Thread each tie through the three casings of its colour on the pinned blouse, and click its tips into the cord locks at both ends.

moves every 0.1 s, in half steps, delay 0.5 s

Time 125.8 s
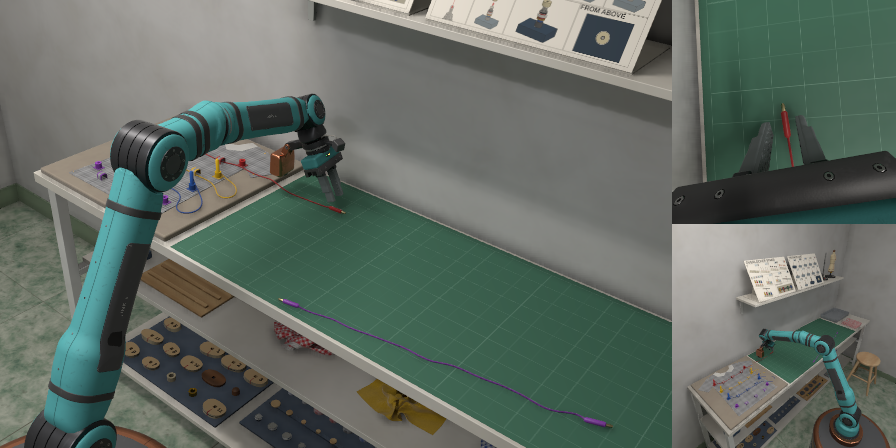C532 R507754687536591478448500415030

R500516500
hold
R500500497
R500500497500500500470
hold
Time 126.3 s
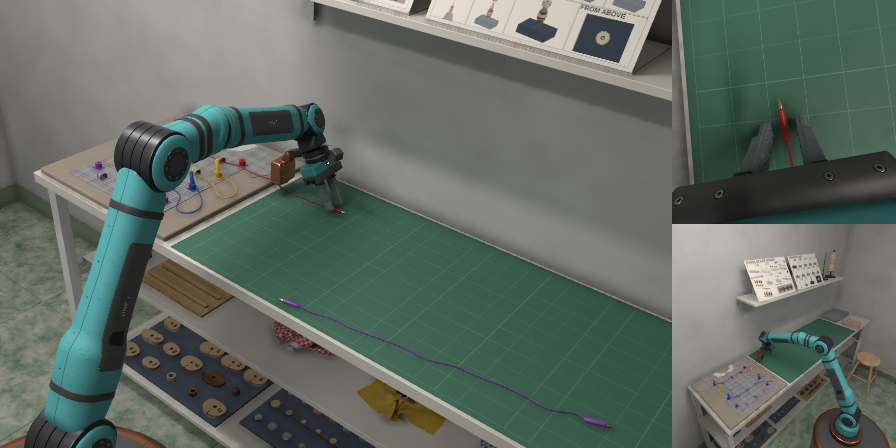C532 R507761688535591476444500417030

hold
hold
hold
hold
R499476499506500506500
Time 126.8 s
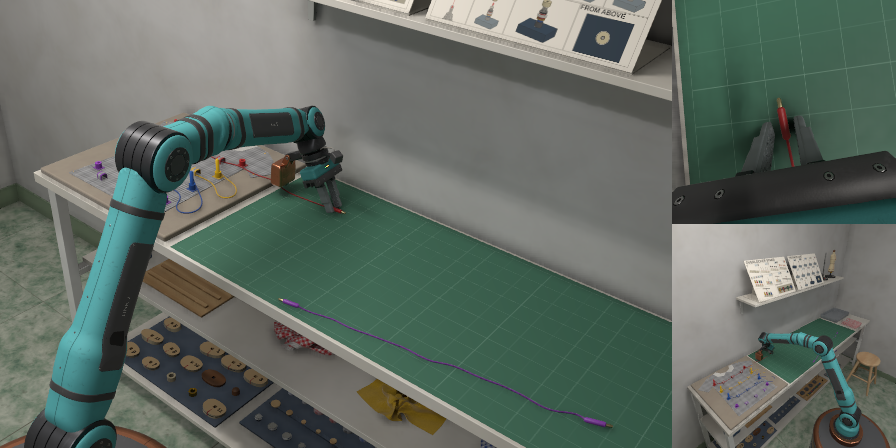C532 R507763688535591476444500417015

R496454501510500513500
R474432517519504526500
R450430537526508536500
R424442559532512544500
R408456575536514549500
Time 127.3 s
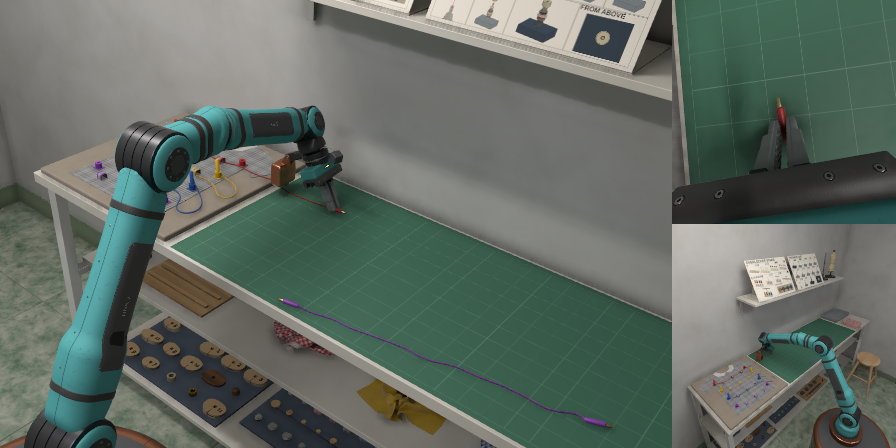C532 R507763688535591476444500417008

R398466582540516550500
R395470584543516550500
R394470583546518550500
R395472582547518549500
R397474580549518548500
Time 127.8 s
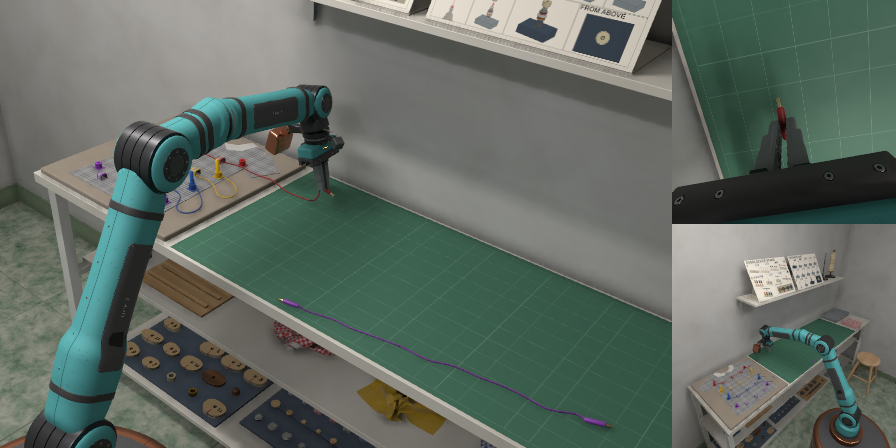C532 R497750696511599492440500420008

R397476577547516546500
R398478576549516545500
R398480573550518543500
R403482569550518541500
R408488563550516538500
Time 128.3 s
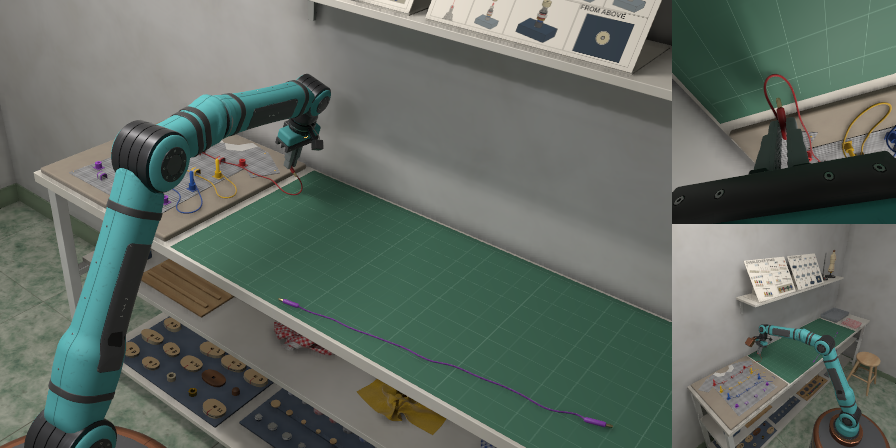C532 R474744715475594525429500429008

R428500550545510532500
R447510534538506528500
R471520516524502519500
R486522505
R494516500504500501500
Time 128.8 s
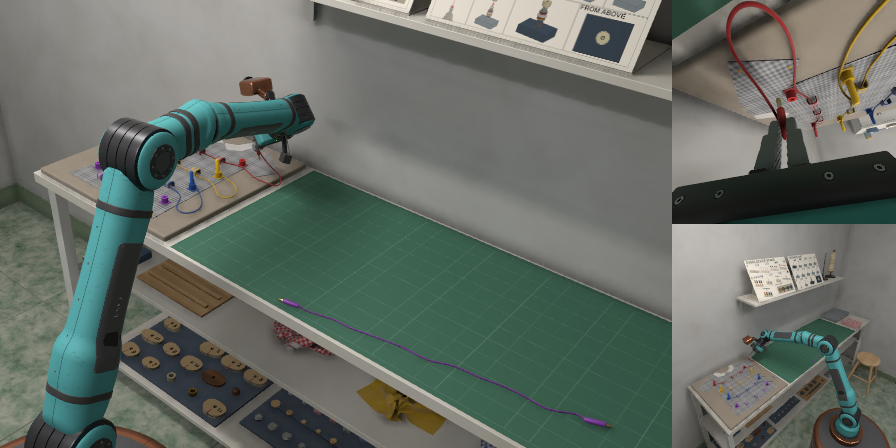C532 R451740732454565560421500439008

hold
hold
hold
R500502497
R500506497
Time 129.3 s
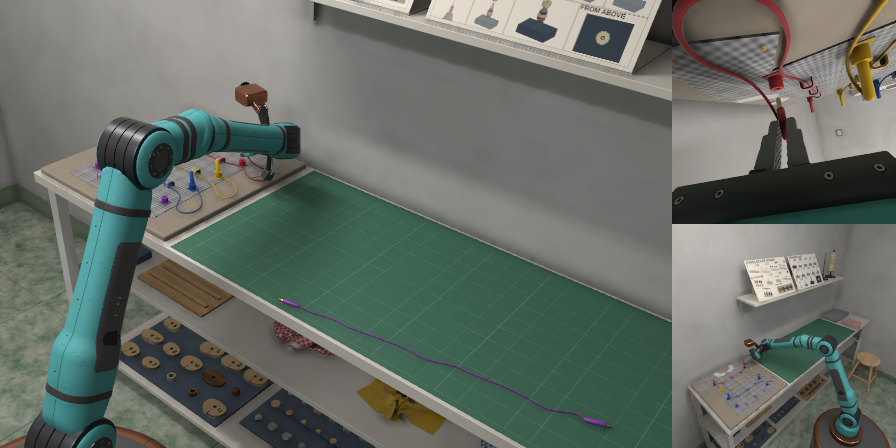C532 R442744738447543573419500442008

R500512497
R501516499
R500518497
R501520499
R501522499
R501524499
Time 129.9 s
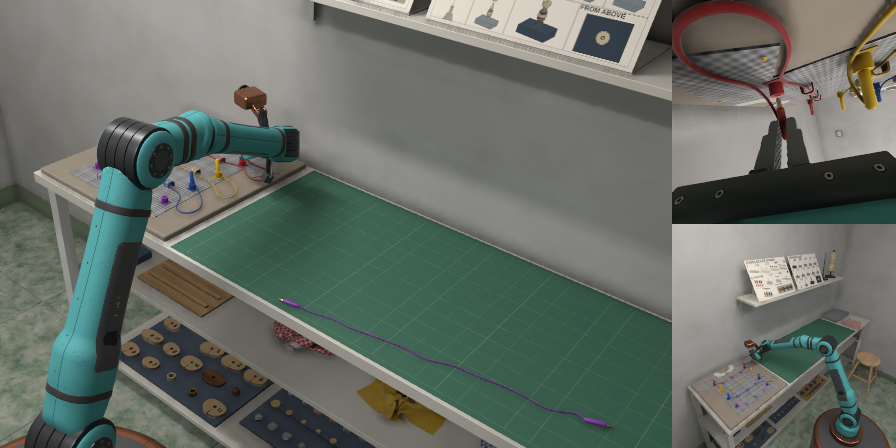C532 R442746738447543573419500442008

R500520500
hold
hold
R500506497
R500496497
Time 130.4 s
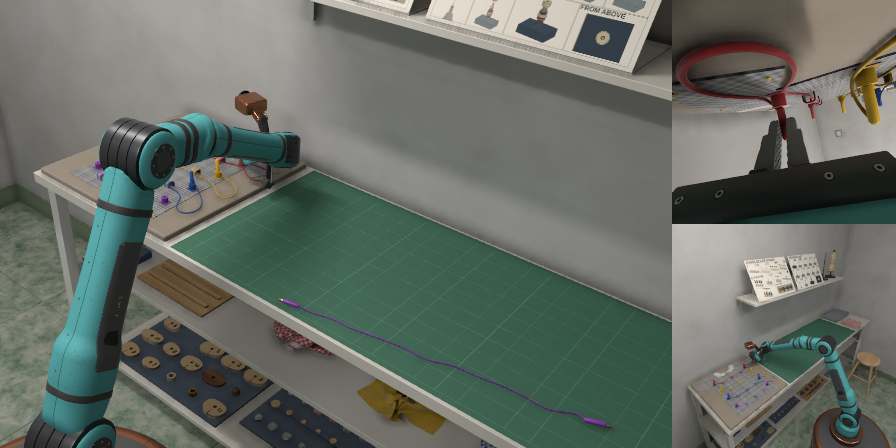C532 R442750738447542574419500441008

R500494497
hold
R500494497
hold
hold
R500496497500500500516
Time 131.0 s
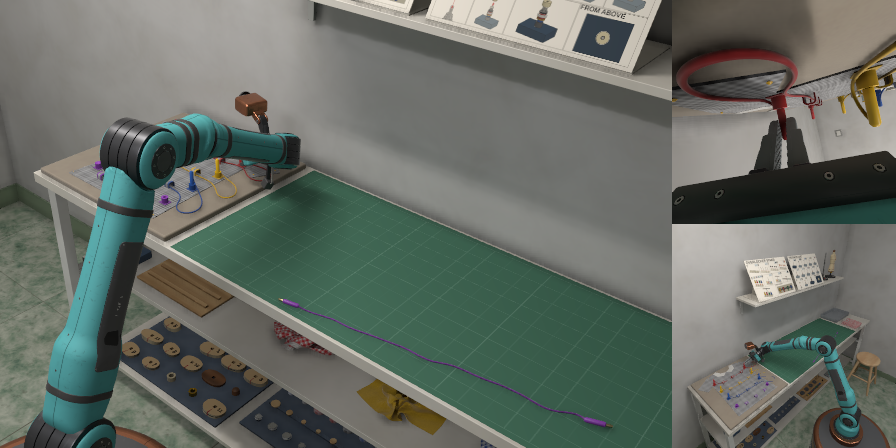C532 R442750738447542573419500441008

R501492496
R506472492497500497500
R507450487490500493506
R503432489473502481500
R500434489459506472500
R506450461457526472500
R520472420462550478500
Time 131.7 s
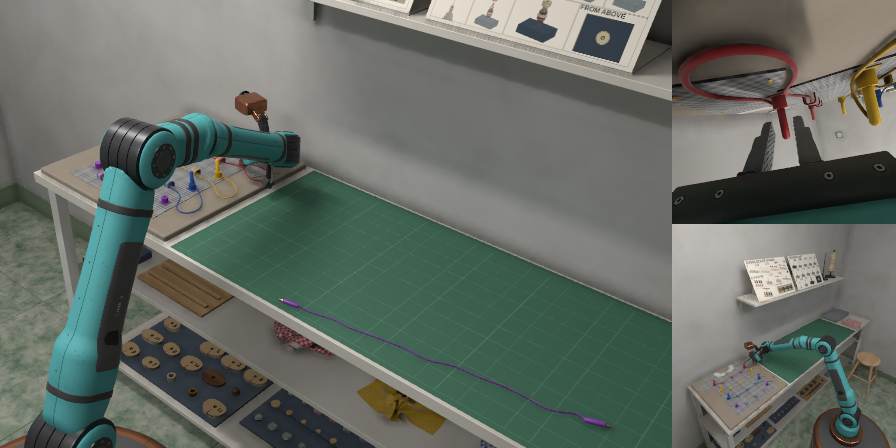C532 R442749738447543573419500441024

R532488380471566484500
R539498362475574491500
R542506356477576494500
R542508354477576497500
R541508352476574498500
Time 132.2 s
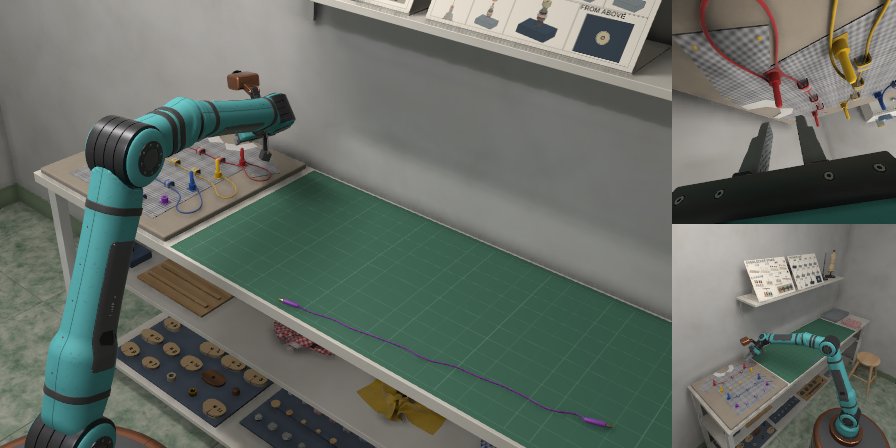C532 R443738733462567564414499449030

R541508352474574502500
R544508352476574507500
R544508352477574508500
R542508351479574510500
R541508352479574512500
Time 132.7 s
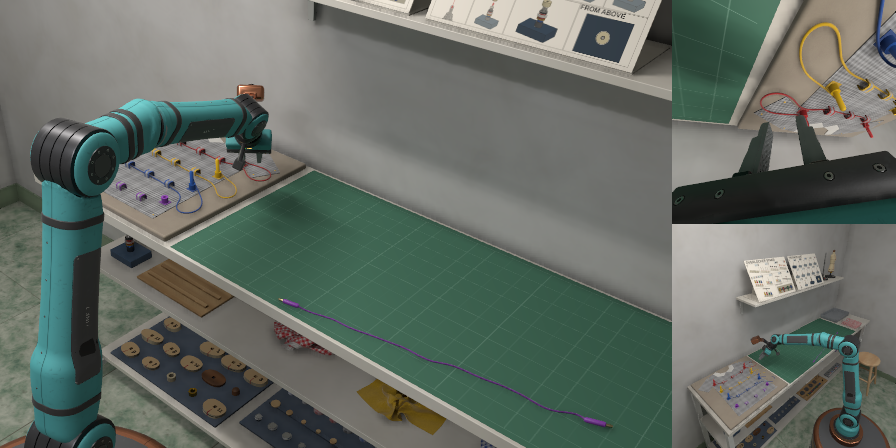C532 R452738703502580559400499504030

R541508352480574514500
R541510352481574518500
R541510352484574518500
R541510352485574520500
R541510352488574522500
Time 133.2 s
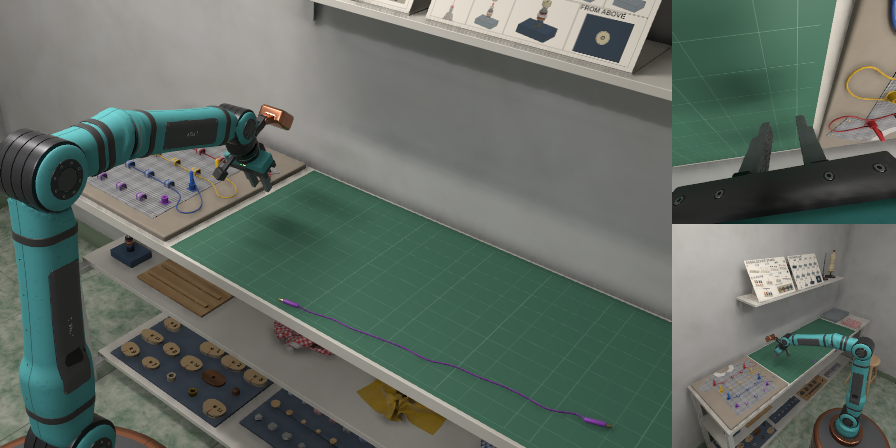C532 R462740671524590537418499557030

R539508354491574522500
R539510354494574525500
R539510354495574524500
R539510354500574525500
R538512358502570523500
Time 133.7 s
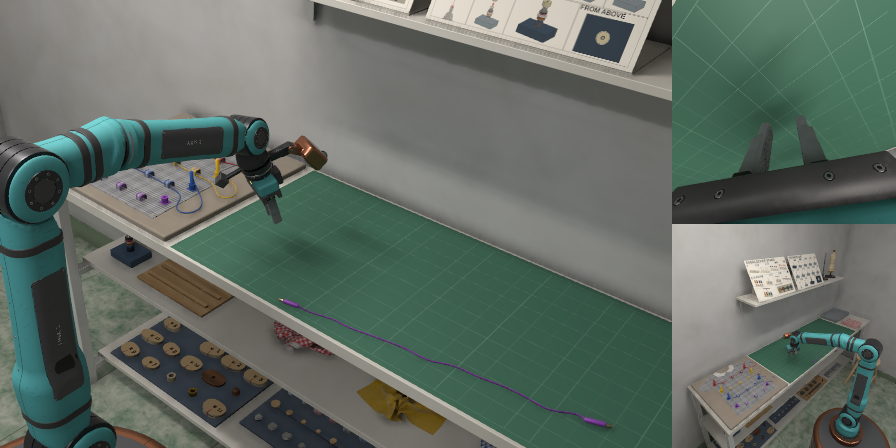C532 R472742638525596511463499593030

R535528369504560518500
R530546385503546514500
R521556413501528510500
R514552442
R505534470
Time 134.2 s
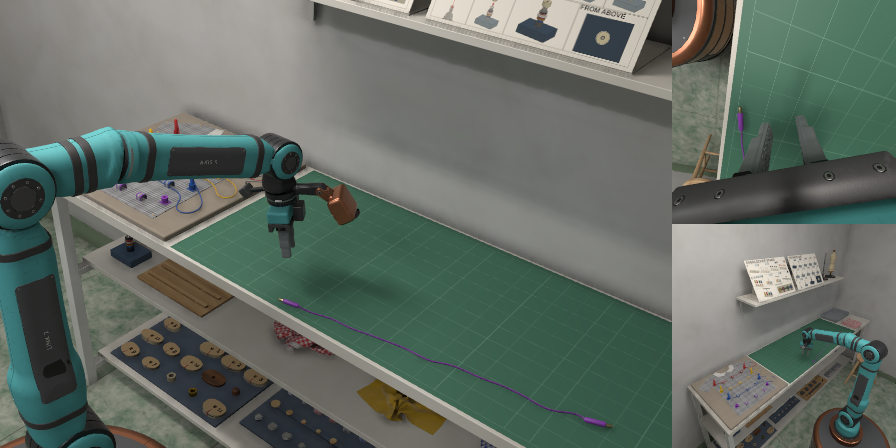C532 R481744606509600499520499598030

hold
R499504496
hold
hold
hold
